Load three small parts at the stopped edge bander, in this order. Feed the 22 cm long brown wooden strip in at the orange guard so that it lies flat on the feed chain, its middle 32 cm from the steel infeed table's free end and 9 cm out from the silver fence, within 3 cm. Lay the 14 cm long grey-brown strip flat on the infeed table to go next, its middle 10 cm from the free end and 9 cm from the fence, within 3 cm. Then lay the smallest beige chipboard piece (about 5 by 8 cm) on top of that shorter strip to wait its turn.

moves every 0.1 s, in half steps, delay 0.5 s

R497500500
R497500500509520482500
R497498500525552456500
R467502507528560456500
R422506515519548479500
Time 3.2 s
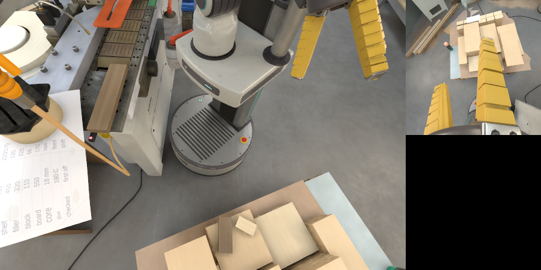C563 R556552307533572439411502454101e506481397

R393510522515536497500
R384512523513532503500
R383514522512534504500
R380518522511534506500
R379520524512534507500
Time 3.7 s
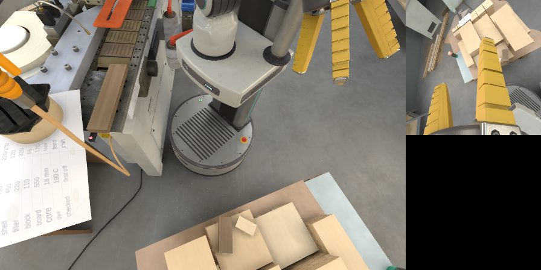C563 R552552308530573439405529487101e506481398

R379522524512534507500
R380524525509534507500
R379526527509534507500
R378528528509534507500
R378532528511534506500
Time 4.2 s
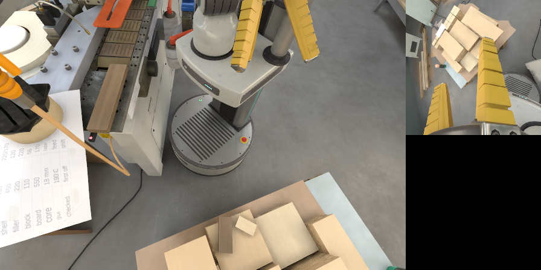C563 R523556314510580441406527520101e506483410

R380534529509534505500
R381536531508534506500
R381540533506532505500
R383542535508532503500
R387542533506532502500
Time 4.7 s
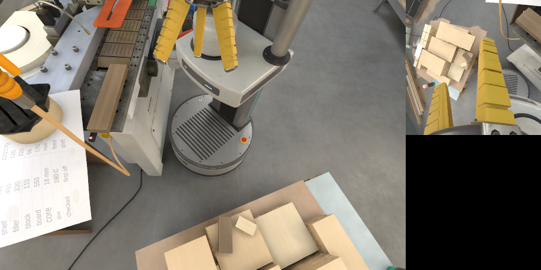C563 R495563321489585449416519551101e513483412

R393540532503530502500
R405538532503526502500
R420534531502520501500
R444524522502514501500
R470512512
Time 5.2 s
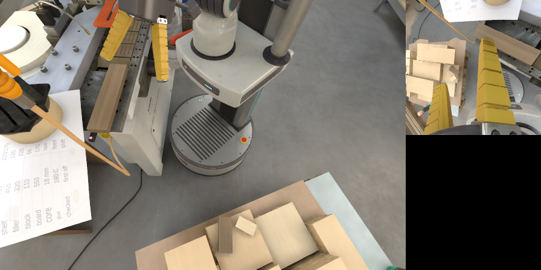C563 R467573328473588461435513575101e514481398

hold
hold
hold
hold
hold
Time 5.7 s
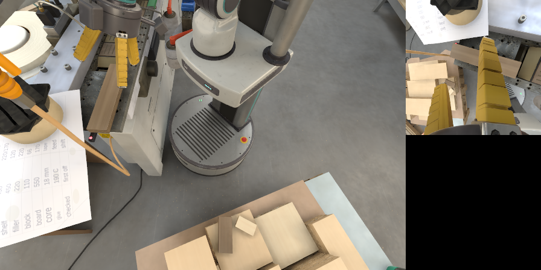C563 R448581333466589468451512586101e504481386

R496500502
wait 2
R496502499500500500460
R487508494500500500460
R473514489501500498460
R464520484504500498460
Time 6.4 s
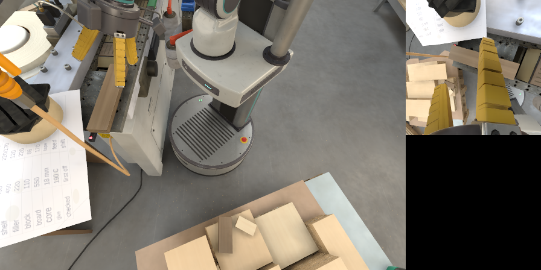C563 R447581334465588469450511586101e504481385

R462526483504500498460
R465528483504500498460
R468528485502500497460
R473528489501500498462
R481528492501500498500
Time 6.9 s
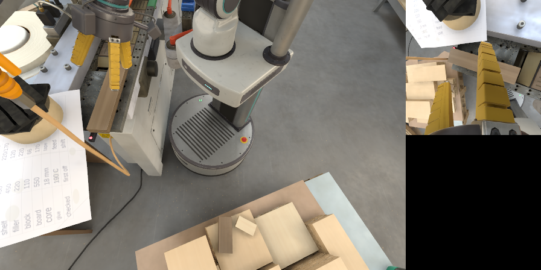C563 R444583332466589470451510586088e501482383

R488524496
R494520498
R497512500
hold
hold
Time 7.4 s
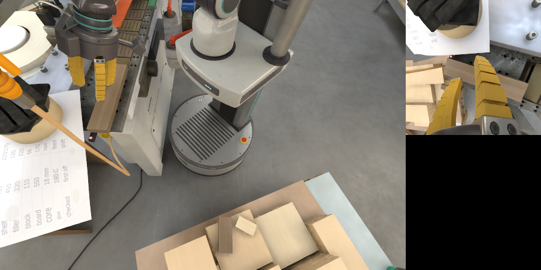C563 R436591328467590472451509587046e489485373

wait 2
R499502502
R500508500
R500512500
R498512499
R497510500
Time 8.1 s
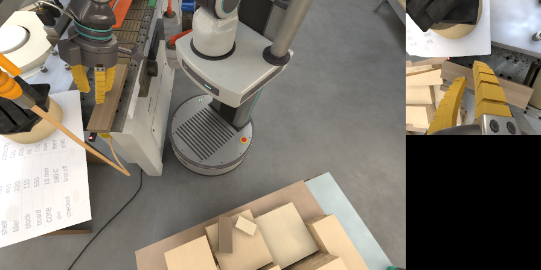C563 R435594327468591473451509587031e486487370

R499500502
hold
hold
hold
hold
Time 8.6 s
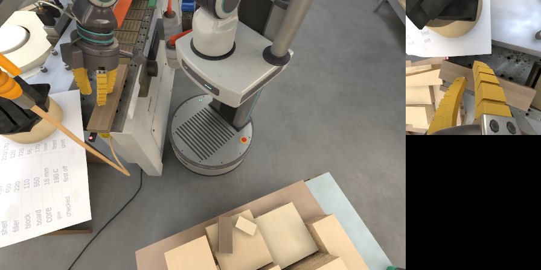C563 R435596327468591473451509587031e484487369

hold
R506502499
R513502500
R511504499
R506504499
R507504501498500499500
R513504500
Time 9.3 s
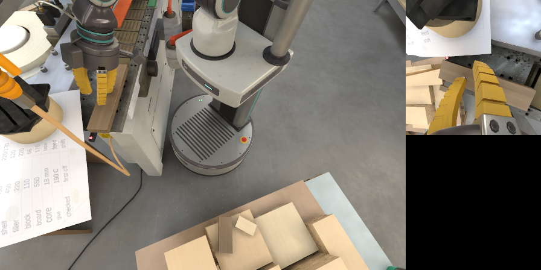C563 R435596327468591473451509587031e485487369

R511504499
R504498498
R501474498
R500450500
R500460500
